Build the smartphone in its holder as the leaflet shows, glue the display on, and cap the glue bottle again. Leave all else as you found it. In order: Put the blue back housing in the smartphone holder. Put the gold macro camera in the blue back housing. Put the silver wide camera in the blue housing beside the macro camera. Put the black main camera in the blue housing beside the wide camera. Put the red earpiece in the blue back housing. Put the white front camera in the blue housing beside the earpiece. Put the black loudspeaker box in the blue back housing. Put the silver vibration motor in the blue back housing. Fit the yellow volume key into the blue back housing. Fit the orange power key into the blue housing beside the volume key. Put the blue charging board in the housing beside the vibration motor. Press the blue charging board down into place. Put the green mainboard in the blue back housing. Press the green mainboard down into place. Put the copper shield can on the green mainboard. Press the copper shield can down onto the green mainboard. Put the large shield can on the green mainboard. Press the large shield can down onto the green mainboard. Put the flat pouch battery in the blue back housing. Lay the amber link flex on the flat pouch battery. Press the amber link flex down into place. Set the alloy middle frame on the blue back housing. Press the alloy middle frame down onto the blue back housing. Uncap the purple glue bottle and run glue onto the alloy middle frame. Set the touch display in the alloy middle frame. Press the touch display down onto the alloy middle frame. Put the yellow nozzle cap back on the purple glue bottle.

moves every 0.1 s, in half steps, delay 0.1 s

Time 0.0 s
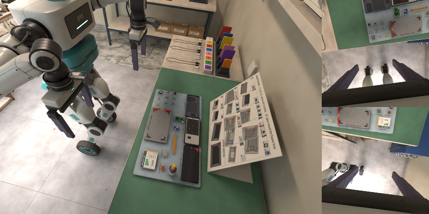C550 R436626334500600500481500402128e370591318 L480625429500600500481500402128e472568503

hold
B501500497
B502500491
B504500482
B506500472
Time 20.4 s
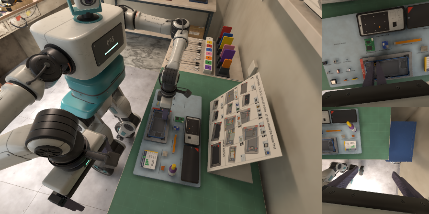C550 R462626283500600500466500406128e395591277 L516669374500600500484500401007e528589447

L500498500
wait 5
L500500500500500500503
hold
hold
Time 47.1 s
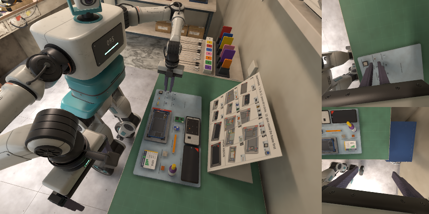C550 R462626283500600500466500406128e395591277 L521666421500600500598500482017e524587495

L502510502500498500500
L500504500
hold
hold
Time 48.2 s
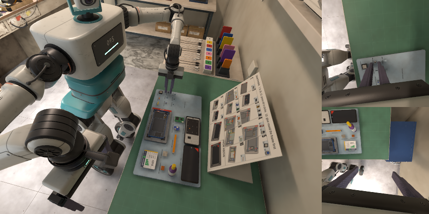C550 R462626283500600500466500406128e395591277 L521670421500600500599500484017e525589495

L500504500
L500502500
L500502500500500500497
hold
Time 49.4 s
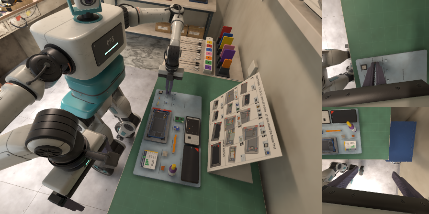C550 R462626283500600500466500406128e395591277 L521671421500600500599500484006e525589495

L500494500
L500486498
L496476488500500500508e506484488
L492470470e510480470
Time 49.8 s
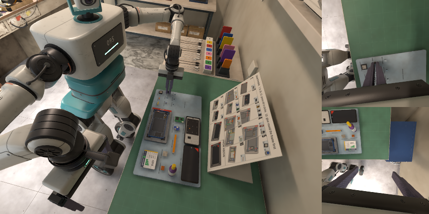C550 R462626283500600500466500406128e395591277 L521669421500600500599500484006e525587494

L484478440e520490438
L477488412e523498408
Re502502500 L473494400e519498392
L473494398
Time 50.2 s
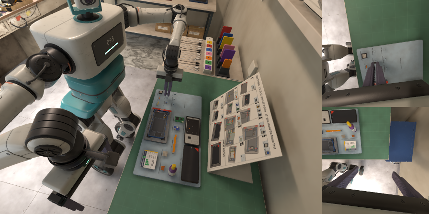C550 R462626283500600500466500406128e395592277 L517665406500600501599500484006e530586476

L473494404
L475496412
L482502432
L488510454
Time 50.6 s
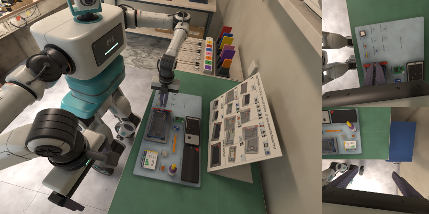C550 R462626282500600500466500406128e395591277 L512664386500600501599500484006e530587456

L494514478
L498514492
L500510498
hold
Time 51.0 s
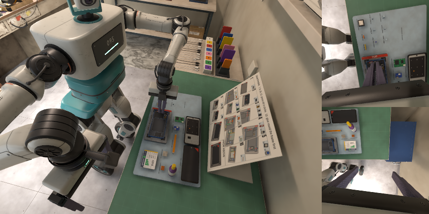C550 R462626283500600500466500406128e395591277 L511667381500600500599500484006e529588453

hold
hold
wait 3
L500504500
L498510500
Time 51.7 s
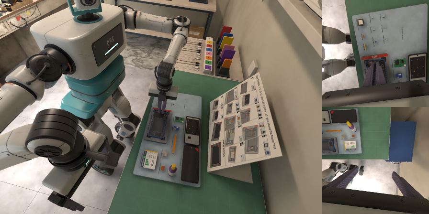C550 R462626283500600500466500406128e395591277 L511667381500600500599500484006e529588453

L498510500
L500506500
hold
L500502500
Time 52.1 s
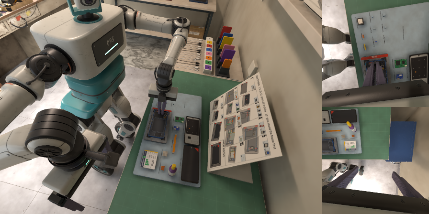C550 R462626283500600500466500406128e395591277 L511669381500600500599500484006e529589453

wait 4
L500500502
hold
L500498500
hold
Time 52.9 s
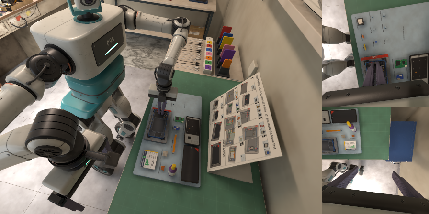C550 R462626283500600500466500406128e395591277 L511669381500600500599500484006e529589453

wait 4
L500500500500500500514
L500500500500500500504
hold
hold
hold
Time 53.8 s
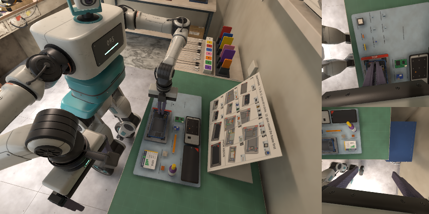C550 R462626283500600500466500406128e395591277 L511669381500600500599500484020e529589453

hold
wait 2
L500492500
L500484502
L500476512
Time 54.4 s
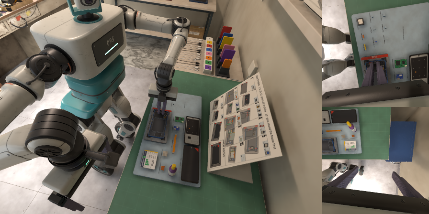C550 R462626282500600500466500406128e395591277 L511668381500600500599500484010e529588453

L500474528500500500522
L500482562
L501496592
L501502604
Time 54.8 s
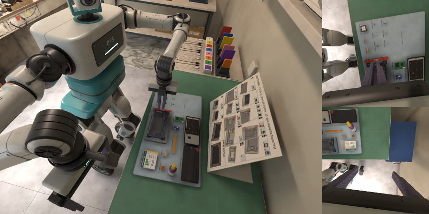C550 R462626282500600500466500406128e395591277 L510663391500600500599500484019e530586466

L499502604e493492606
Re502502500 L499502600e485492600
L499504592e479496592
L500510570
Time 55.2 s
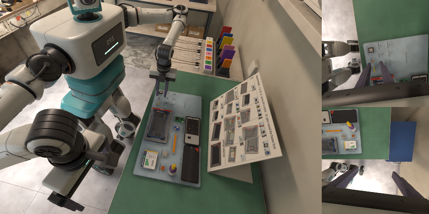C550 R462626283500600500466500406128e395591277 L510664413500600499599500484032e527585489

L500516546
L500518524
L500516508
L500510502
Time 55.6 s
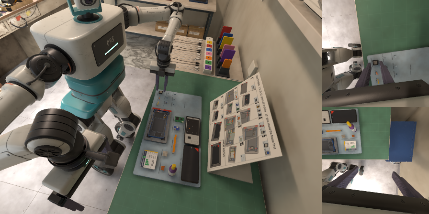C550 R462626283500600500466500406128e395591277 L510667422500600500599500484032e525587495

L500504500
hold
hold
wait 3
L500510500
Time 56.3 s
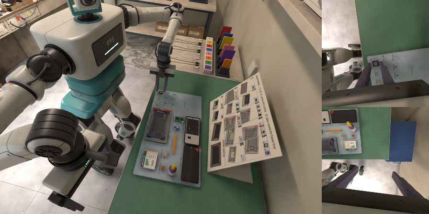C550 R462626283500600500466500406128e395591277 L510668422500600500599500484032e525587495

L500518500
L500518500
L500510500
L500504500
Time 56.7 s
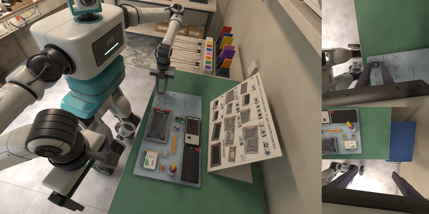C550 R462626283500600500466500406128e395591277 L510671422500600500599500484032e525589494

hold
hold
L500500500500500500487
hold
hold
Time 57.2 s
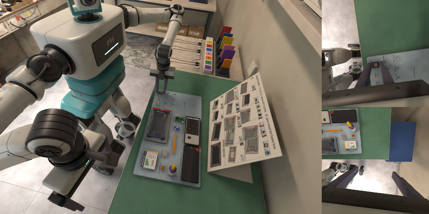C550 R462626283500600500466500406128e395591277 L510671422500600500599500484030e525589494

hold
L500500500500500500497
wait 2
L500494500
L500486496
L498476484
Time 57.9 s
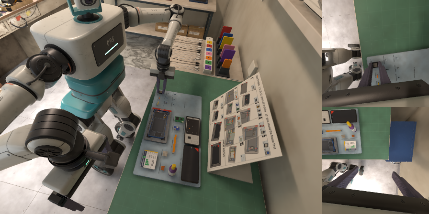C550 R462626283500600500466500406128e395591277 L510670422500600500599500484021e525588494

L494472464
L490480430
L487490400
L483496386e517496376
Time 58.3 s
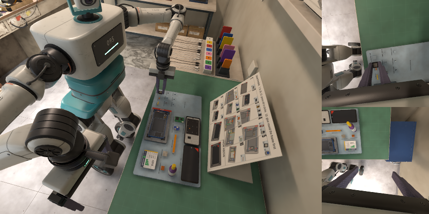C550 R462626283500600500466500406128e395591277 L509666411500600500599500484021e529587479

L483496384
L483496386
L483496386
L483496386
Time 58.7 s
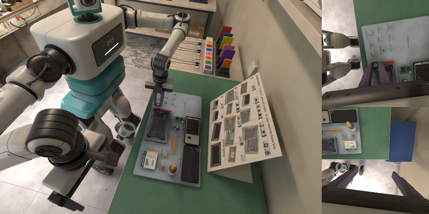C550 R462626282500600500466500406128e395592277 L506665388500600501599501484021e530587458

L483496386
L485496390
L487498396
L489504416
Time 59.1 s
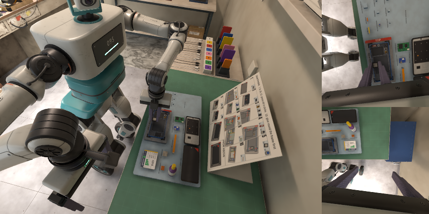C550 R462626282500600500466500406128e395592277 L502664364499600501599501484021e524588434

L492510440
L498514468
L502516488
L502510498
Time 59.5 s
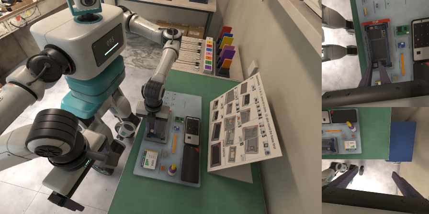C550 R462626282500600500466500406128e395592277 L500666350500600501599501484021e517590422

hold
hold
hold
hold
hold
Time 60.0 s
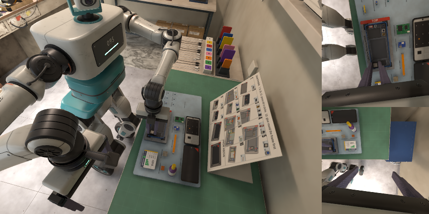C550 R462626283500600500466500406128e395592277 L500667350500600500599500484021e517591422

hold
L502504500
L502506500
L500506500
L500506500
hold
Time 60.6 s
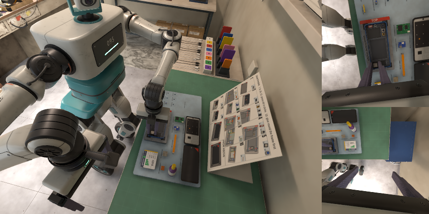C550 R462626283500600500466500406128e395592277 L500668350500600500599500484021e517591422

hold
hold
hold
hold
L500500500500500500504
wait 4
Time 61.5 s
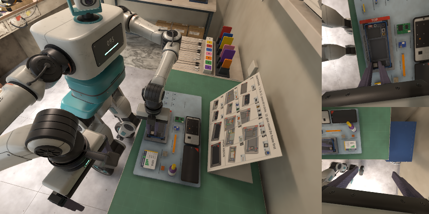C550 R462626283500600500466500406128e395592277 L500668350500600500599500484025e517591422

hold
hold
L500492500
L500484502
L504476514
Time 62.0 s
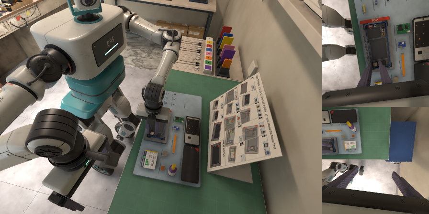C550 R462626282500600500466500406128e395592277 L500667350500600500599500484025e517590423

L510474530500500500494
L522484560
L531496588
L537502602500500500504
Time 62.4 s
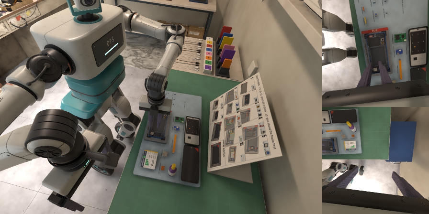C550 R462626282500600500466500406128e395592277 L504663359500600500599500484025e521588430

L537502604
L535504602
L535504602
L535504600
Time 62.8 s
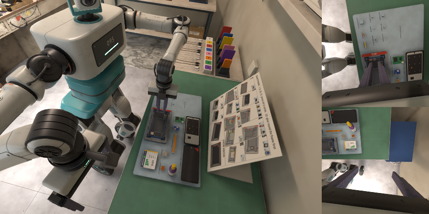C550 R462626282500600500466500406128e395592277 L512664385501600499599499484019e530587458

L531504592
L524510570
L516516544
L508520522
